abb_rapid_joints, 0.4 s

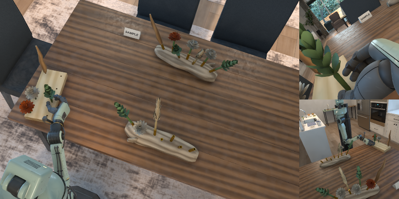R joints -63 0 122 -9 -51 85, 339 540 73, -8 92 -38, 100 8 -1, 30, tips 20 32 149, 31 81 150, 8 81 150, -13 49 79. Torso joints 439. Camera 146 -364 1746, 35 31 -89, 78 -62 9
MoveAbsJ [-63.4,0.2,122.2,-9.4,-50.7,84.8], vmax, fine, tool0;
g_MoveTo 30.0;
Set_thumb [19.8,31.6,148.6];
Set_index [31.1,80.8,149.9];
Set_middle [8.3,80.7,149.7];
Set_ring [-13.3,48.8,79.4];
Set_torso [438.8];

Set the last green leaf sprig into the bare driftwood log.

MoveAbsJ [-64.3,1.5,120.8,-10.5,-50.6,85.8], vmax, fine, tool0;
g_MoveTo 29.3;
Set_thumb [19.7,32.6,148.6];
Set_index [31.1,79.8,149.8];
Set_middle [8.2,80.2,149.6];
Set_ring [-13.3,48.9,78.9];
